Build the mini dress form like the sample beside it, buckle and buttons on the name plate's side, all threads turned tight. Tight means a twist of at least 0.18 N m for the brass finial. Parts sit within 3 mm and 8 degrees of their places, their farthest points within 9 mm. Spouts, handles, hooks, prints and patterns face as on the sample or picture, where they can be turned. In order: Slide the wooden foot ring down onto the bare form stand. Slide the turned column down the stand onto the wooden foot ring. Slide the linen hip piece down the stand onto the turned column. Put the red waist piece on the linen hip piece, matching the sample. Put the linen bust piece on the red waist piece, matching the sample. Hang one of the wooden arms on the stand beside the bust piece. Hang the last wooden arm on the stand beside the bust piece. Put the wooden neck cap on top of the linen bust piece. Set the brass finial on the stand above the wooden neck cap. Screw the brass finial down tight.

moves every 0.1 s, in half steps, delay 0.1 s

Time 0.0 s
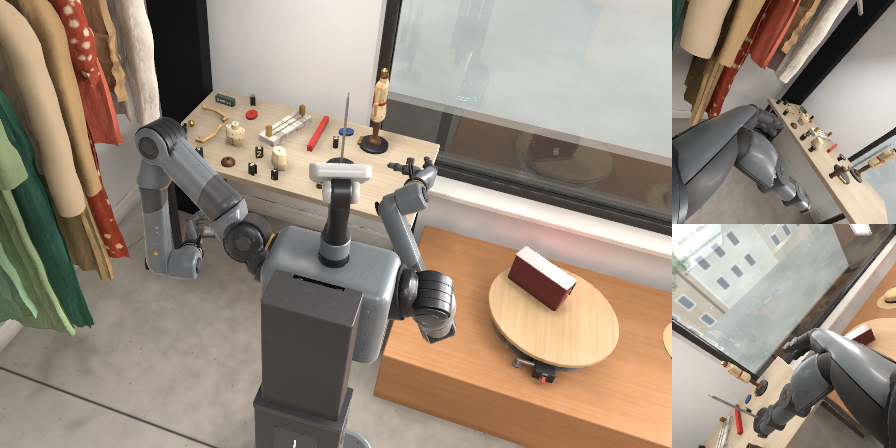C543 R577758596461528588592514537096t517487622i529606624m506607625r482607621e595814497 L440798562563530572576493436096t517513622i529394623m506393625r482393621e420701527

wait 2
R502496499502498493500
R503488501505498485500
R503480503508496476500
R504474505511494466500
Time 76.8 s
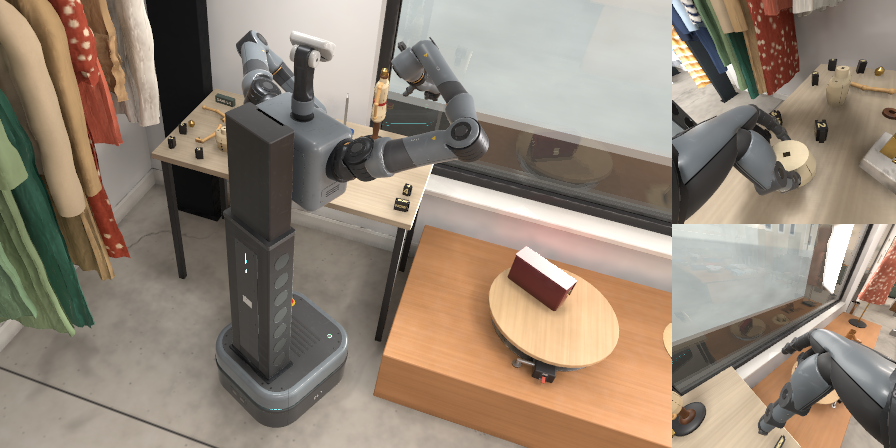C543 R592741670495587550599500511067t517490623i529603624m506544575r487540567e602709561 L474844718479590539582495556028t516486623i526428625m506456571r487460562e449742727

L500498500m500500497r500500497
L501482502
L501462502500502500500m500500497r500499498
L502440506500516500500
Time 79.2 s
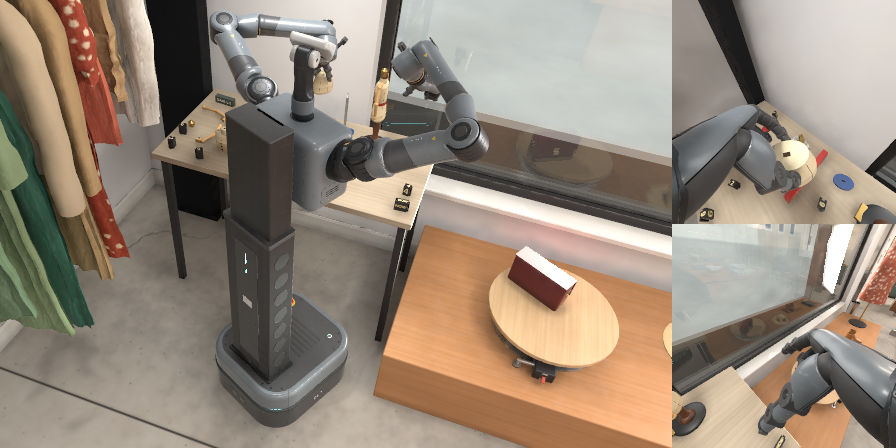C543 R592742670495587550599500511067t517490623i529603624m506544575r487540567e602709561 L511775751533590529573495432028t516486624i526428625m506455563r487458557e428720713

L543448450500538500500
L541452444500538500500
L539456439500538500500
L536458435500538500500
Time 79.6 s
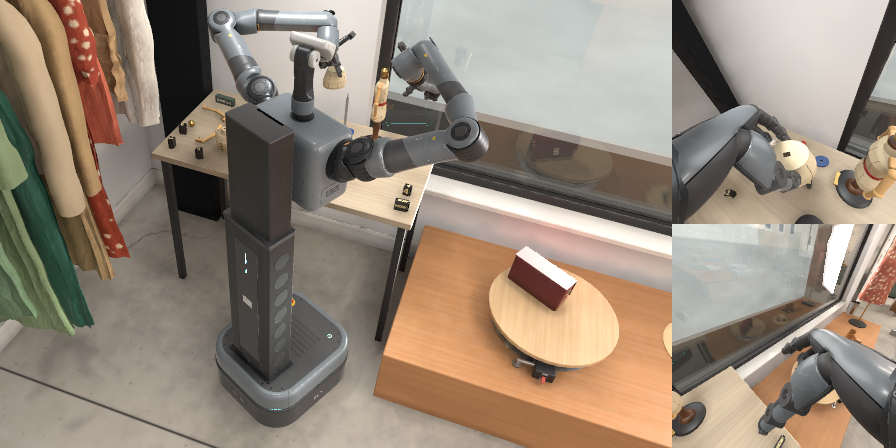C543 R592741670495587550599500511067t517490623i529603624m506544575r487540567e602709561 L522763740540590518550495414028t516486624i526428625m506455563r487458557e427718712

L535462434499538498500e499486492
L533472439499534498500
L529480446500530500500
L520496463498520501500
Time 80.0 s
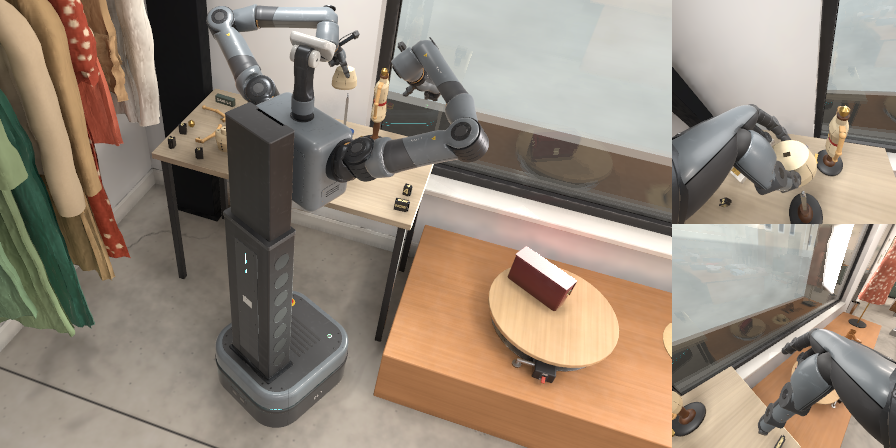C543 R592741670495587550599500511067t517490623i529603624m506544575r487540567e602709561 L530755726544590507525495403028t516486624i526428625m506455563r487458557e428715710

L511508479498510501500
L505508492499504498500
L501502497
hold
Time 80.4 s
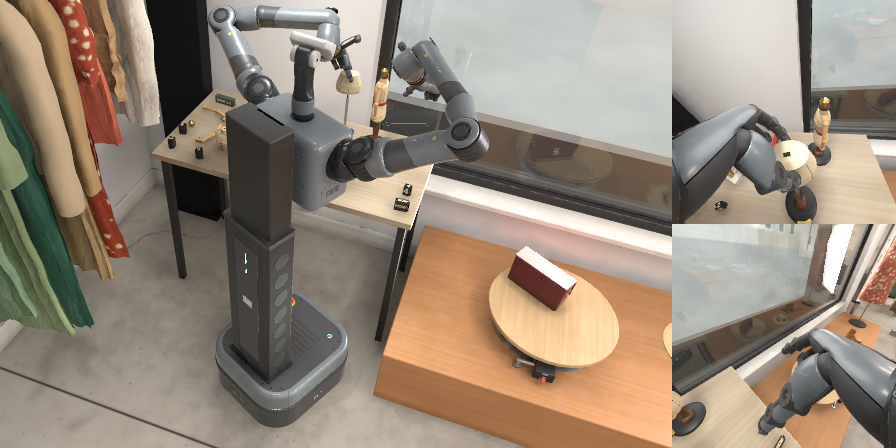C543 R592742670495587549599500511067t517490623i529603624m506544575r487540567e602709561 L533755720544590502515495401028t516486624i526428625m506455563r487458557e429714711

hold
L500500500
L500506500
L499510498501500502500
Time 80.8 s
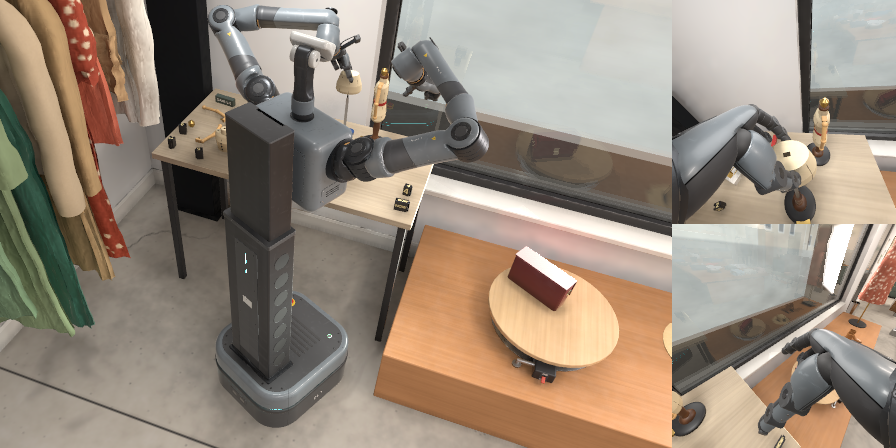C543 R592742670495587550599500511067t517490623i529603624m506544575r487540567e602709561 L533755720545589502515495401028t516486624i526428625m506455563r487458557e429714711

L499510498
L499510498
L499510498
L500510500t504486499r500499500
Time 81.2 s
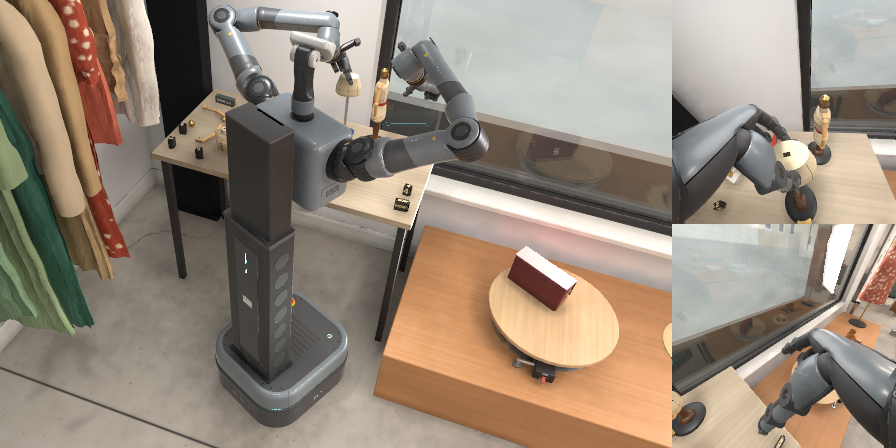C543 R592742670495587550599500511067t517490623i529603624m506544575r487540567e602709561 L533758720544590502515495401028t516486624i526428625m506455563r487458557e429715711

L500512500
L500510500
hold
hold
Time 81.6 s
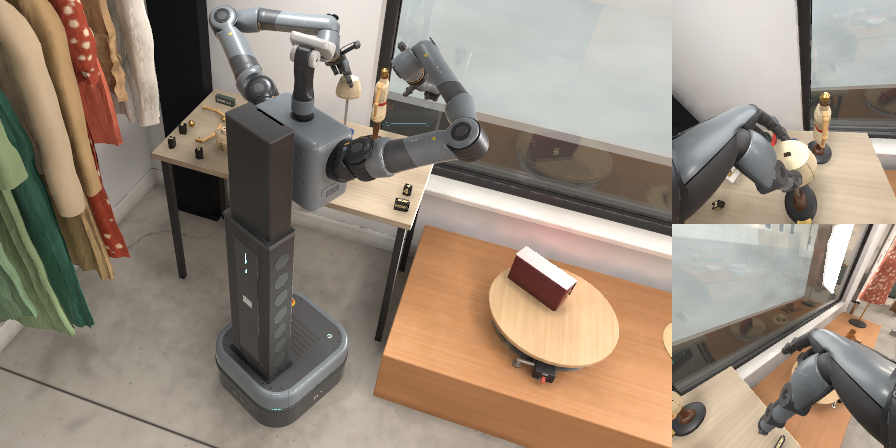C543 R592742670495587550599500511067t517490623i529603624m506544575r487540567e602709561 L533760720544590502515495401029t518487624i526428625m506455563r486457557e429715711

hold
L499510498
L499526498t501486498
L500540500
L499554498
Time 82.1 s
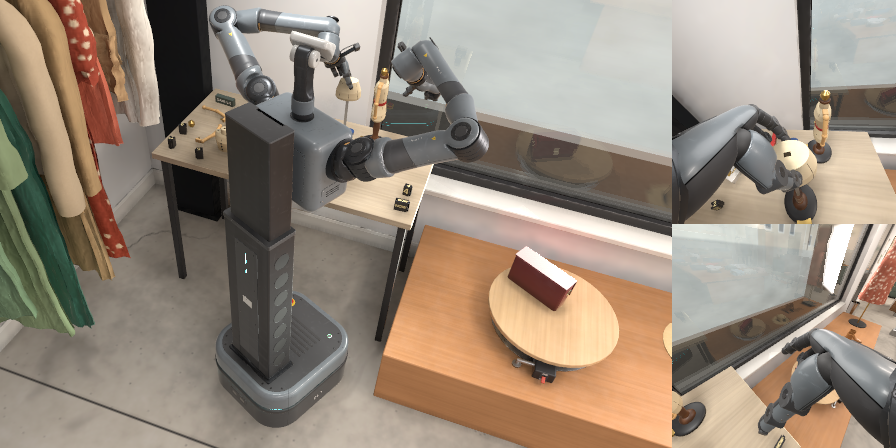C543 R592741670495587550599500511067t517490623i529603624m506544575r487540567e602709561 L533762720544590502515495401029t518487624i526428625m506455563r486457557e429715712

L502570499
L500588500e518506513
L500598500e525506516
L500596500e531510520
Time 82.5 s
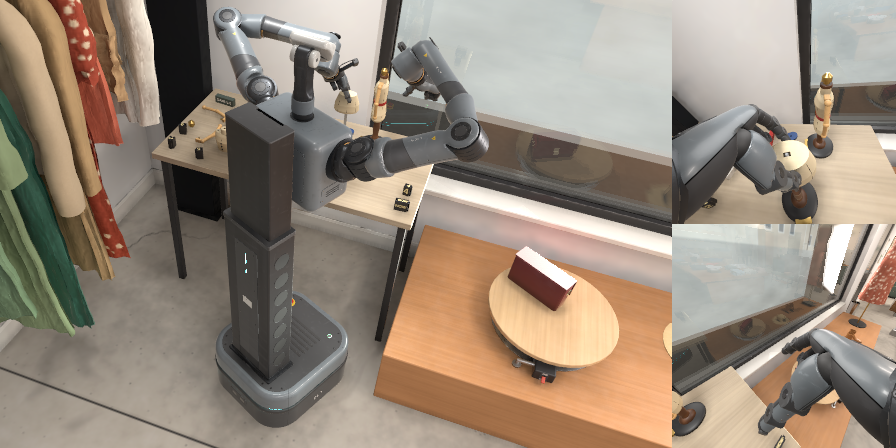C543 R592742670495587550599500511067t517490623i529603624m506544575r487540567e602709561 L533778719544590502515495401028t517486624i526428625m506455563r486457557e432717714

L500596500e536514523
L500590500
L498574501
L497554499
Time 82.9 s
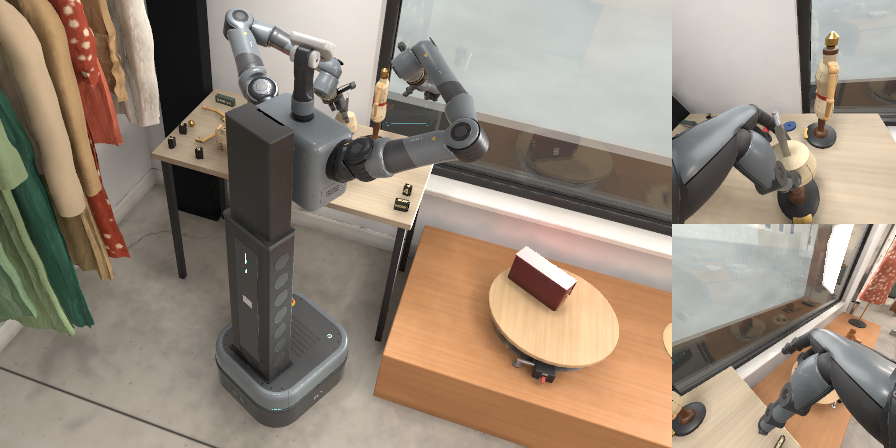C543 R592742670495587550599500511067t517490623i529603624m506544575r487540567e602710561 L533799719544590502515495401028t517486624i526428625m506455563r486457557e440720719

L499536498
L500522500
L500510500
hold
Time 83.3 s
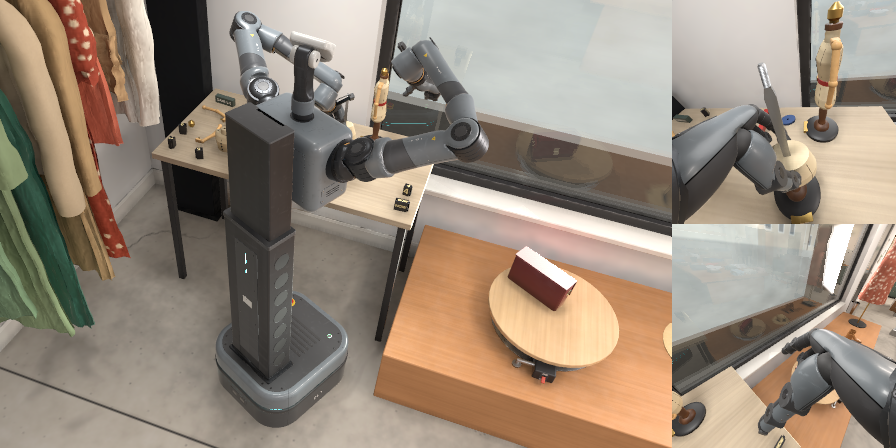C543 R592741670495587550599500511067t517490623i529603624m506544575r487540567e602710561 L533808719544590502515495401028t517486624i526428625m506455563r486457557e444723722

hold
Lt502489499i499511498
Lt501496500i500504500
L498498501t500501500i500499500
Lt500501500
Lt500502500i500499500
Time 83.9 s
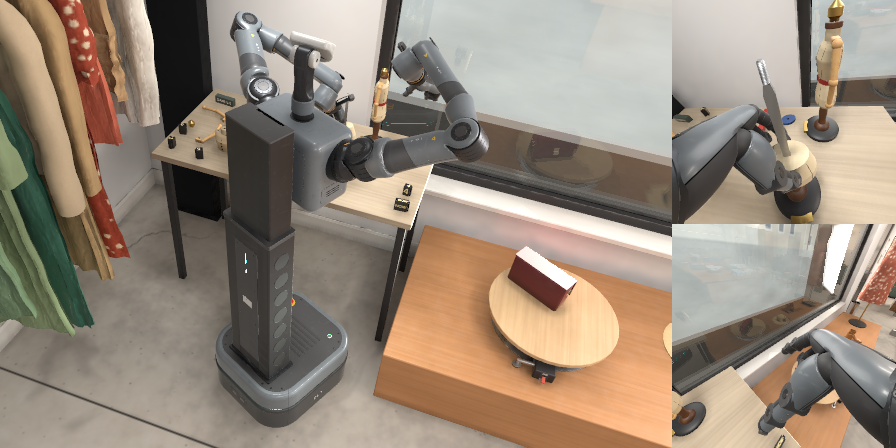C543 R592742670495587550599500511067t517490623i529603624m506544575r487540567e602710561 L533808719544590502515495401030t517487624i526427625m506455563r486457557e444723722

Lt500502500i500498500
Lt500505500i501493500m500500502r500501501
Lt500509500i501487500m500501506r500501505
Lt500506500m500500506r500501505
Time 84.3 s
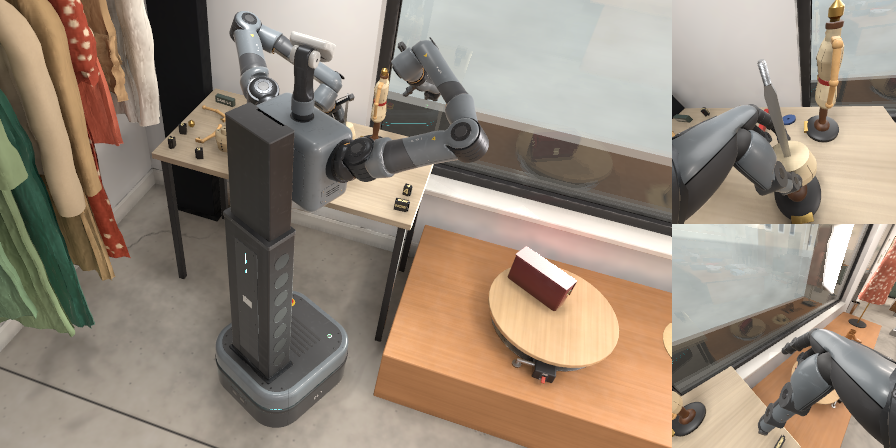C543 R592742670495587550599500511067t517490623i529603624m506544575r487540567e602710561 L533808719544590502515495401035t516490624i526424625m506455564r486458557e444723722

Lt500502500m500500506r500501505
Lm500500505r500501505
Lm500501505r500501504
L497498499
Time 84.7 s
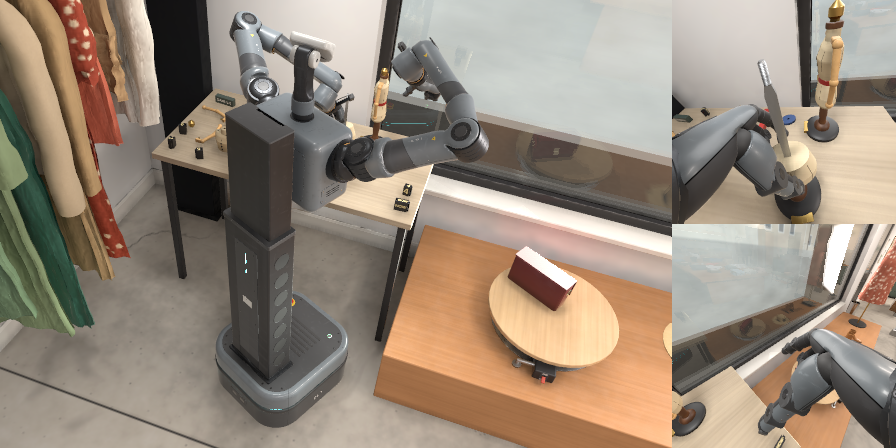C543 R592742670495587550599500511067t517490623i529603624m506544575r487540567e602710561 L533808719544590502515495401045t516496624i527413625m506456572r487459564e444723722

L485490499t500499500r500500501
L469480503500498500500r500500501
L446470516500490500500
L429470533500482500500
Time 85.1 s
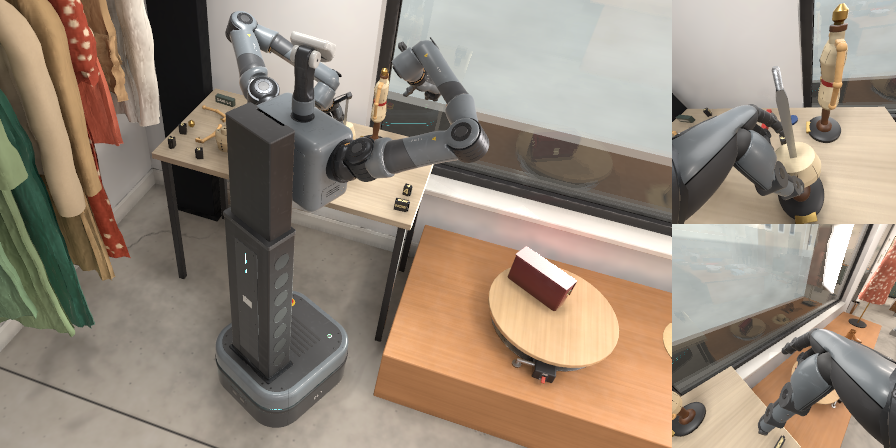C543 R592742670494587550599500511067t517490623i529603624m506544575r487540567e602710561 L530806720544590502515495401044t517495624i527413625m506456575r487460566e439722720

L429484554498476501500
L435500573499470503500
L444518585499468503500
L453530590501468502500
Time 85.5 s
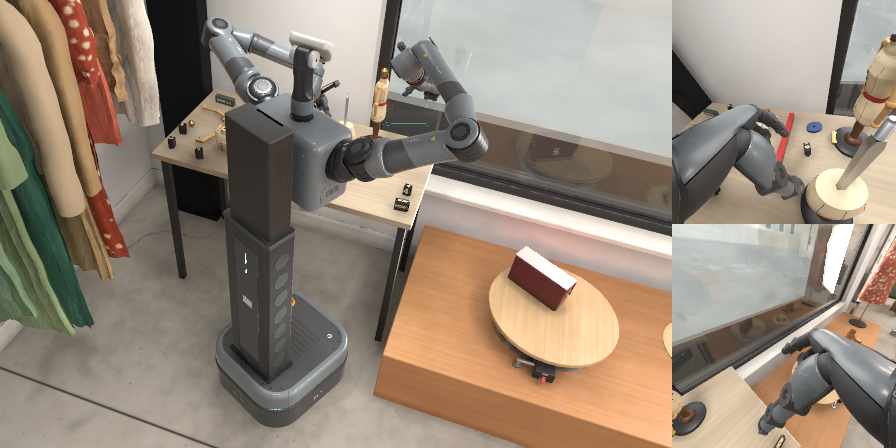C543 R592741670495587550599500511067t517490623i529603624m506544575r487540567e602710561 L514802731542590509532495406044t517495624i527413625m506456575r487460567e422725711

L454534588501468502500
L449534585500470500500
L443534581500468500500
L439534576501468502500
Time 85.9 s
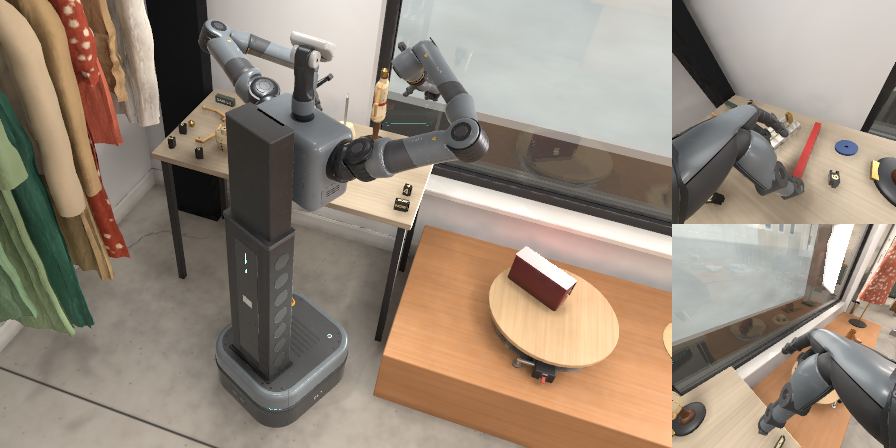C543 R592742670495587550599500511067t517490623i529603624m506544575r487540567e602710561 L503809750538591518554495416044t517495624i527413625m506456575r487460567e420727710

L436536575501468502500
L433536572499470503500e509500507
L430536569498470501500
L428534565500468500500
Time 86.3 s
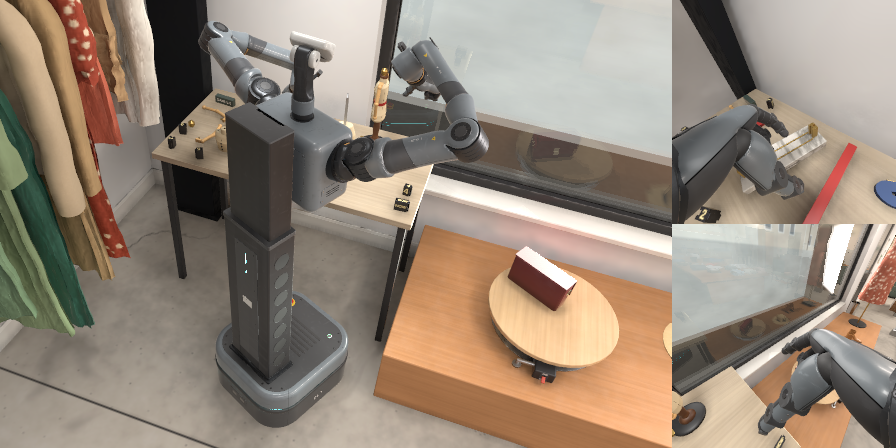C543 R592741670495587550599500511067t517490623i529603624m506544575r487540567e602709561 L488818767531591526572495431044t517495624i527413625m506456575r487460567e421728711

L422538561501468502500
L422536559501468502500
L418536554501468502500
L416536549501468502500
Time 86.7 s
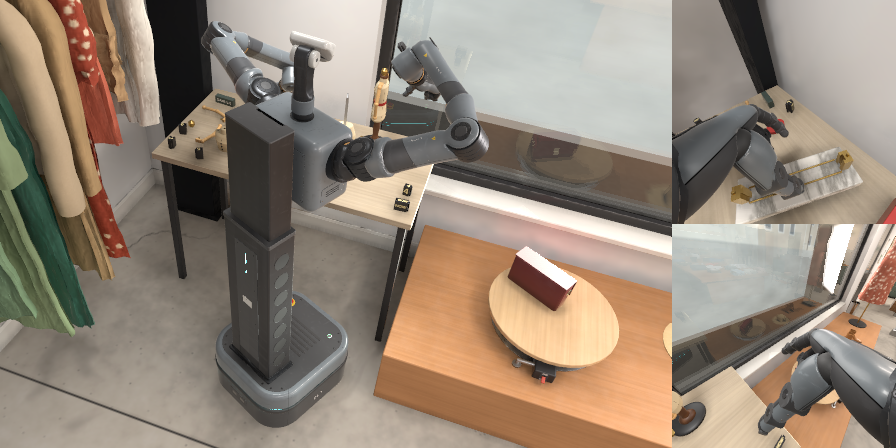C543 R592742670495587550599500511067t517490623i529603624m506544575r487540567e602709561 L471826781524591533586495450044t517495624i527413625m506456575r487460567e423729713

L412536544499470503500
L410536538498470501500e516510513
L413540535500470500500
L420540532501470502500
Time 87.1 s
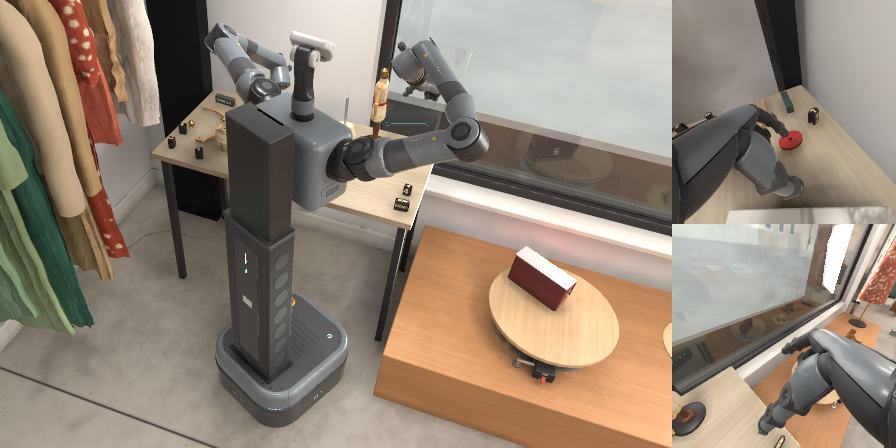C543 R592741670495587550599500511067t517490623i529603624m506544575r487540567e602709561 L451834790515592536596496472044t517495624i527413625m506456575r487460567e426732716

L433544525501474502500
L455544521500480500500
L473538514500488500500
L488528509
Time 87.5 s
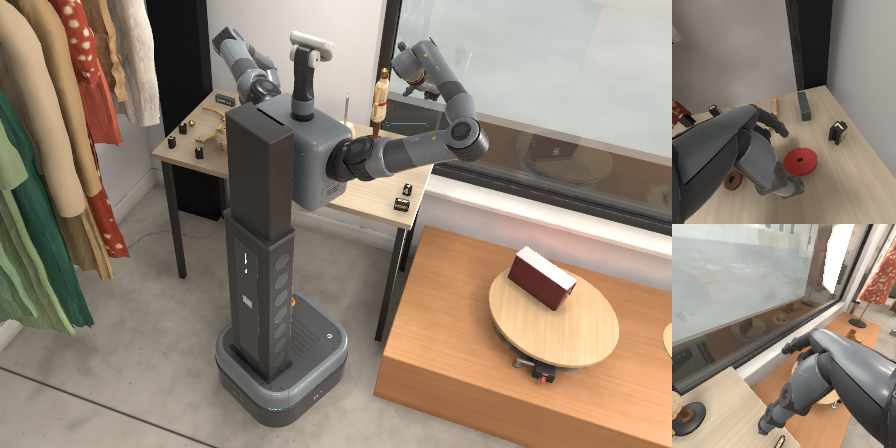C543 R592741670495587550599500511067t517490623i529603624m506544575r487540567e602709561 L436843796507592539599496490044t517495624i527413625m506456575r487460567e431737720

L497516503500498500500
hold
hold
hold
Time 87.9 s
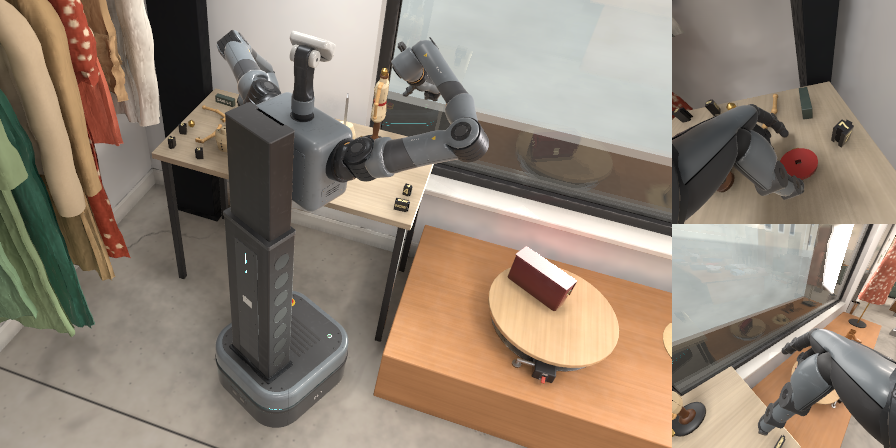C543 R592741670495587550599500511067t517490623i529603624m506544575r487540567e602709561 L434847798506592539600497493044t517495624i527413625m506456575r487460567e433740722

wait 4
L500512504i500501500
L501524508500502500500t501496500i500505500m500500499r500500499
L504532511t500501500i500501500m500499500r500501500
L503534514t500495500i499505500m500500499r500500499
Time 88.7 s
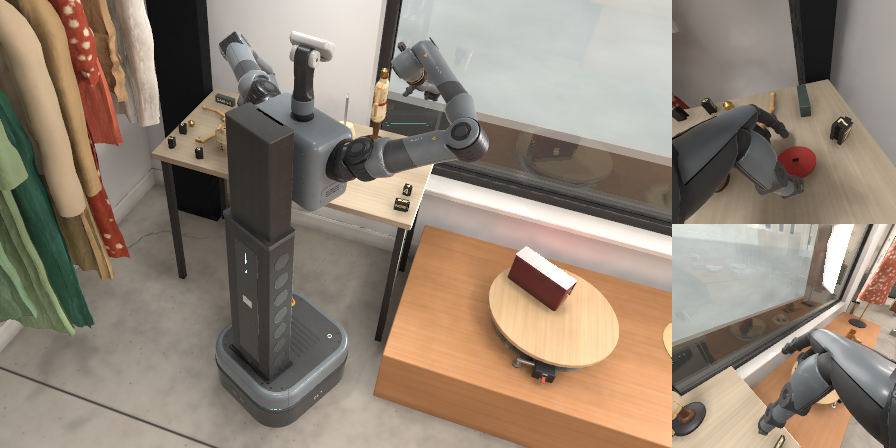C543 R592741670495587550599500511067t517490623i529603624m506544575r487540567e602709561 L434850799506592539600497492041t517493624i527416625m506456574r487460566e435742723

L503528509t500501500i500498500m500500501r500500501
L501518504i500497500
L500508500
L500502500
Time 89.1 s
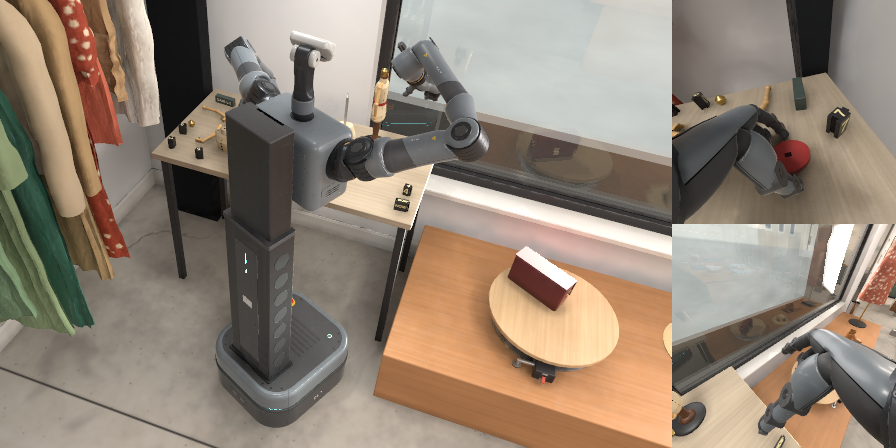C543 R592742670495587550599500511067t517490623i529603624m506544575r487540567e602709561 L435855801506592539600497492042t517493624i527414625m506456575r487460567e439747725

hold
Lt500499500i500502500m500500499r500500499
Lt500494500i499506500m500500497r500500497
Lt500490500i499510500
L500504500t500490500i499510500m500500497r500500497
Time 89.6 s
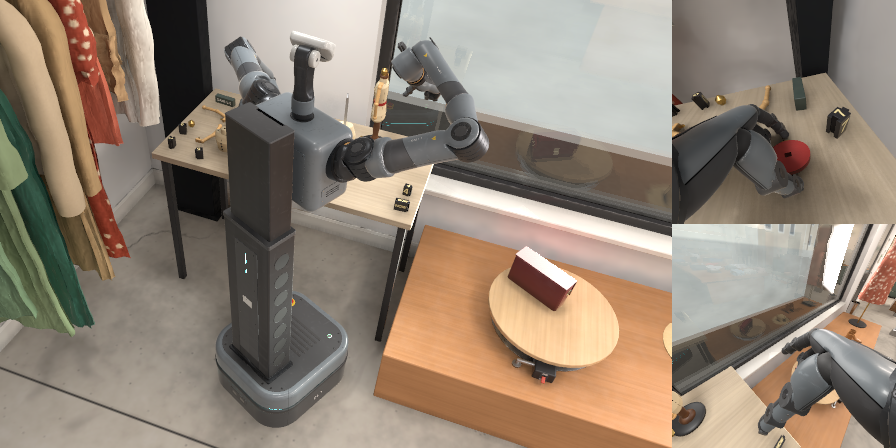C543 R592742670495587550599500511067t517490623i529603624m506544575r487540567e602709561 L435855801506592539600497492039t517492624i527417625m506456573r487460565e439747725

Lt500490499i499509499m500500497r500500497
Lt500489499i499509499m500500497r500500497
Lt500489499i499509499m500500497r500500497
L498504501499500503500t500489499i499510498m500500497r500500497
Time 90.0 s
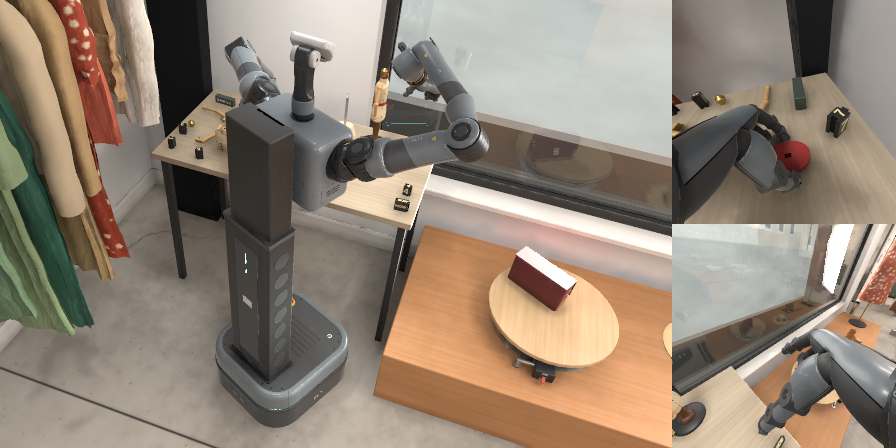C543 R592742670495587550599500511067t517490623i529603624m506544575r487540567e602709561 L435855801506592539600496492030t517486624i526424625m506456569r487460562e439747725

Lt500488499i499511498m500500497
Lm500500497r500499498
hold
L497498499m500499498r500499498
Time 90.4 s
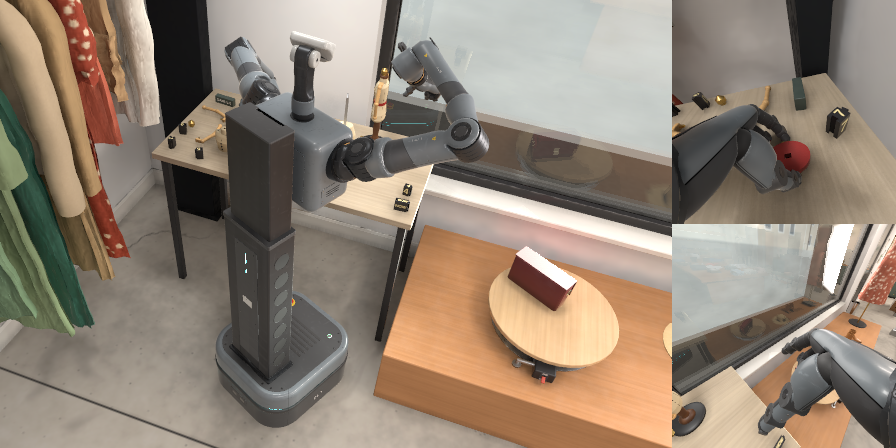C543 R592742670495587550599500511067t517490623i529603624m506544575r487540567e602709561 L435855801506592539600497492029t517486624i526424625m506456566r487459559e439747725

L499490498
L502476499
L505460496500498500500t502488498m500500499r500499499
L516440486500488500500e491460493
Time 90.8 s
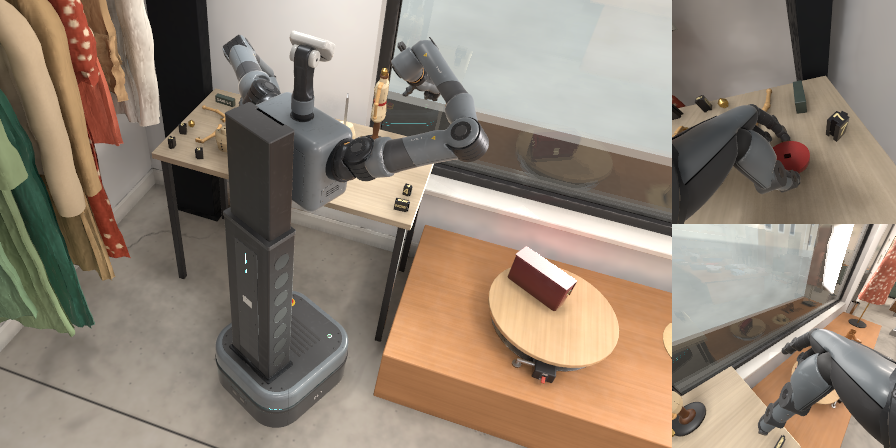C543 R592742670495587549599500511067t517490623i529603624m506544575r487540567e602709561 L435852800505592538600497492029t516485624i526424625m506455564r487459557e438745724

L530424476500476500500e490458491
L543418467500468500500e489462489
L552418457500466500500
L559422452500464500500t503488499
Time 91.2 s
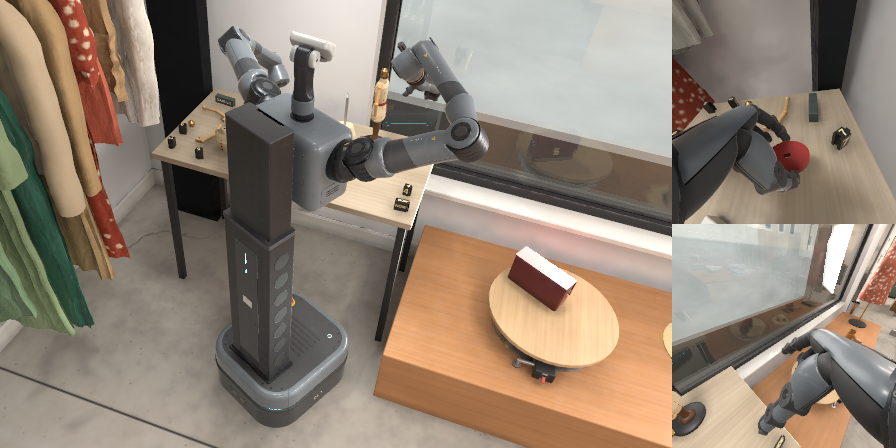C543 R592742670495587549599500511067t517490623i529603624m506544575r487540567e602710561 L442836795499592539599497511029t516485623i526424625m506455563r486458556e435736722

L561424452500464500500
L562428449498464501500
L565430446498464501500
L567434445500464500500
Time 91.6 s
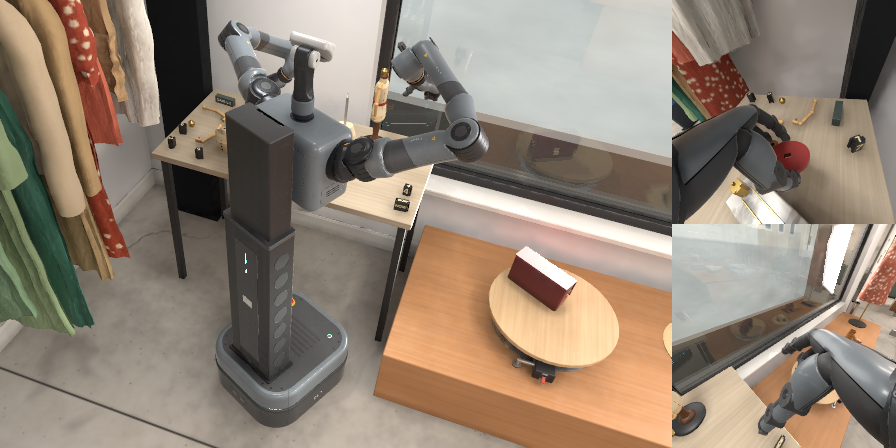C543 R592741670495587550599500511067t517490623i529603624m506544575r487540567e602710561 L455820784489592538593496536029t516485623i526424625m506455563r486458556e435731721

L570434446500464500500
L569436444498464501500
L569438444498464501500e533484507
L571440444500464500500e534482506
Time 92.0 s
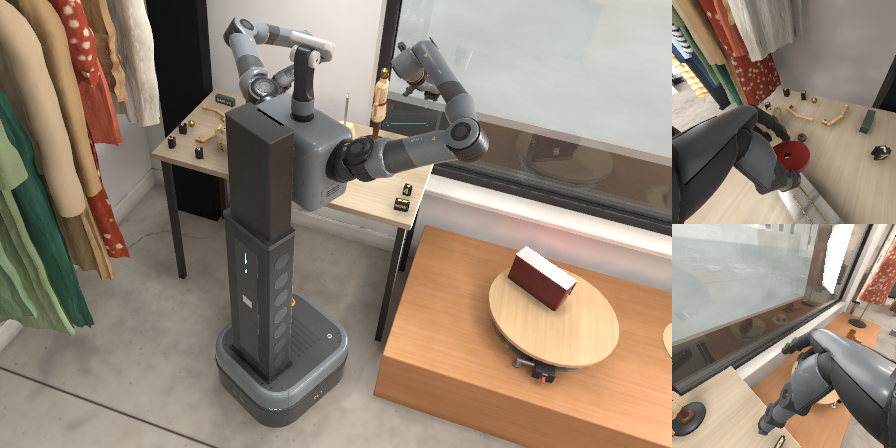C543 R592741670495587550599500511067t517490623i529603624m506544575r487540567e602710561 L470806772480592534580496559029t516485623i526424625m506455563r486458556e440728722

L571440444500464500500
L570440442500464500500
L570442442500464500500
L572444441499464498500
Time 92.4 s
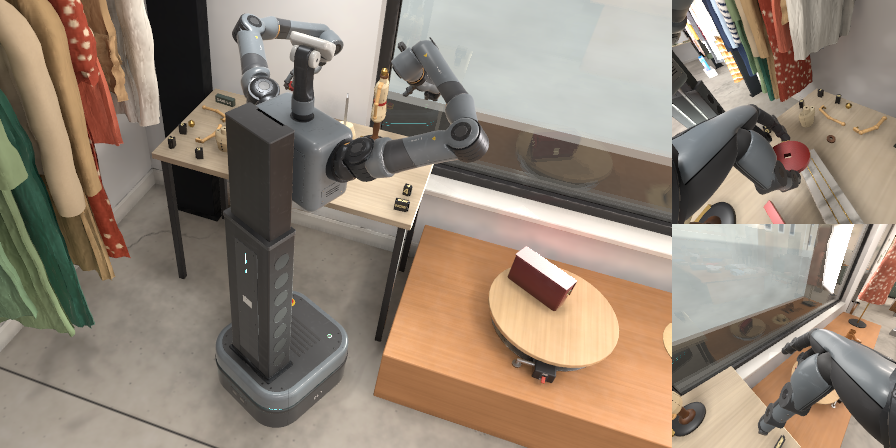C543 R592742670495587550599500511067t517490623i529603624m506544575r487540567e602709561 L485793760472592529562495578029t516485623i526424625m506455563r486458556e447725723

L572446441499464498500e540478500
L572448441498464501500e545468496
L574448440500464500500e544474497
L574452440500464500500e538484499
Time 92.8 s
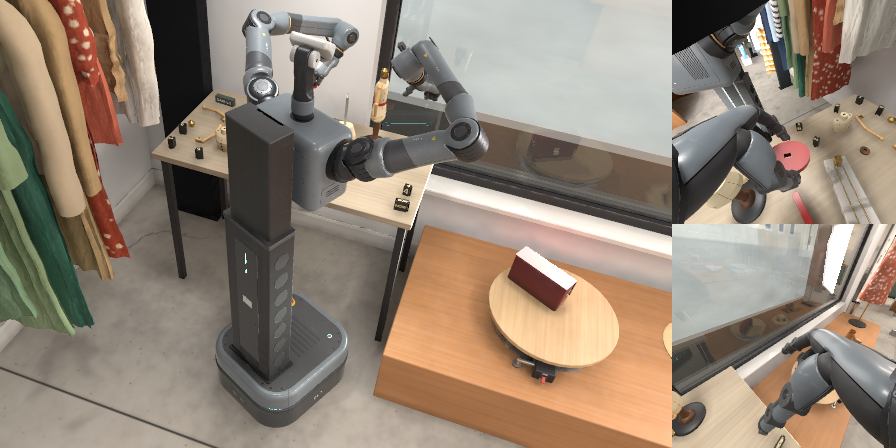C543 R592741670495587550599500511067t517490623i529603624m506544575r487540567e602710561 L500782747466592520539494592029t517485623i526424625m506455563r486458556e455721723

L576454440499464498500t504488499e536490499
L575458438499464498500e533492498
L575460438500464500500e535490496
L575464438500466500500
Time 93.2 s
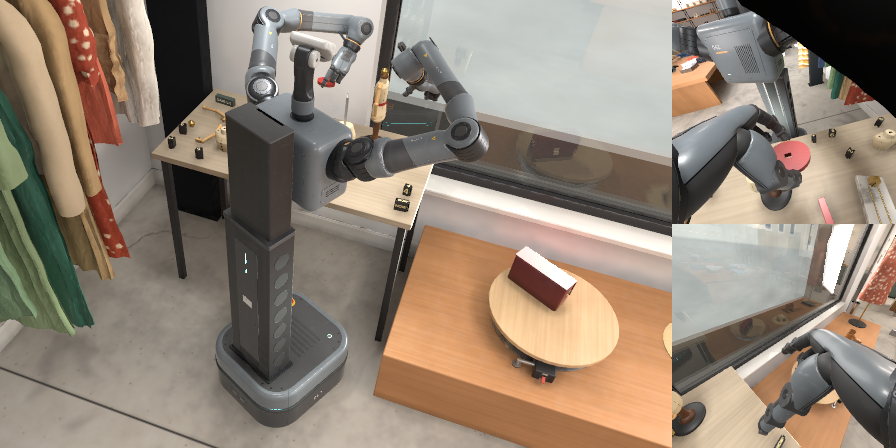C543 R592742670495587549599500511067t517490623i529603624m506544575r487540567e602709561 L517772734462592511513494599029t518485624i526424625m506455563r486458556e463718723

L572470441499468498500
L564482448499470498500t501488498
L550492458499476498500
L534504472499484498500
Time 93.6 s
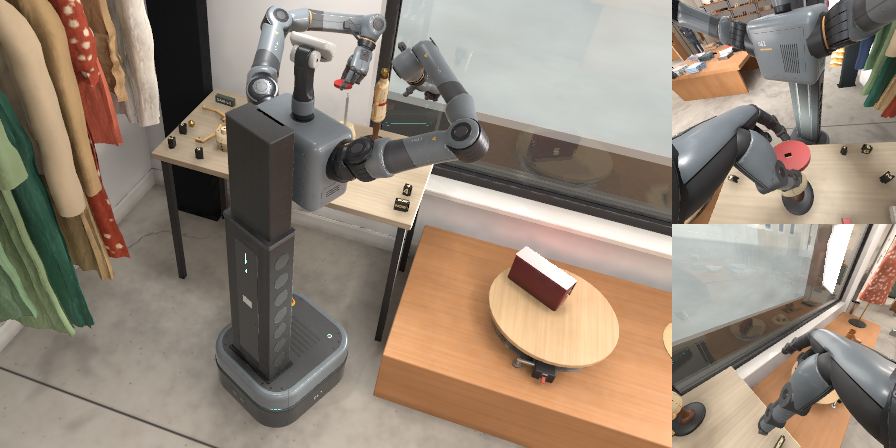C543 R592742670495587550599500511067t517490623i529603624m506544575r487540567e602709561 L531767722461592502490494599029t518485623i526424625m506455563r486458556e470716722

L520514484499492498500
L508512493
hold
hold
